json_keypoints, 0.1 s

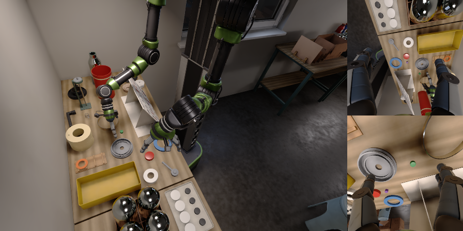R 460 -125 114, -13 6 -99, -52 -85 1, 126, tips 0 -76 146, 12 74 147, -12 74 146. L 474 294 390, 0 0 -100, 83 -56 0, 126, tips 0 75 145, 12 -74 147, -12 -74 147. Base. Camera 766 570 1041, -52 -42 -74, -72 69 11
{"right": {"points": [475.5, -132.4, 232.4, 498.5, -62.7, 112.6, 422.4, -187.4, 114.6], "thumb": [0.0, -75.5, 145.6], "index": [11.5, 73.7, 147.1], "middle": [-11.5, 74.0, 146.4]}, "left": {"points": [474.0, 294.2, 509.6, 534.1, 253.2, 389.4, 413.3, 335.5, 389.8], "thumb": [0.0, 75.2, 145.4], "index": [11.5, -74.1, 146.5], "middle": [-11.5, -74.1, 146.5]}, "base": [0.0, 0.0, 0.000]}

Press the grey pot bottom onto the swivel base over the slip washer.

{"right": {"points": [486.8, -66.1, 207.9, 504.2, 6.4, 88.9, 455.1, -131.1, 87.5], "thumb": [0.0, -74.7, 146.0], "middle": [-11.5, 73.9, 146.7]}, "left": {"points": [474.0, 294.3, 509.6, 534.0, 253.1, 389.5, 413.3, 335.4, 389.8]}, "base": [0.1, 0.1, 0.000]}
